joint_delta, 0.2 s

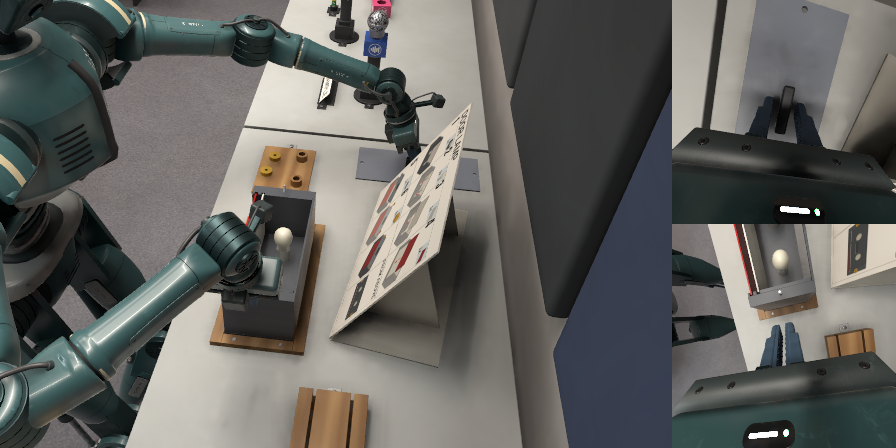R joints 67 59 -59 113 -81 86 -38, 415 -191 176, 0 40 -91, 100 -1 0, 6. L joints 76 34 -92 36 -90 51 3, 687 395 21, 41 1 -91, 0 -100 -1, 30. Torso joints 427. Base. Camera 573 -832 927, -4 74 -67, 99 10 5

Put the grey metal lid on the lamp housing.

R500500500501500500501502 L500500500500500500500470 B500500500
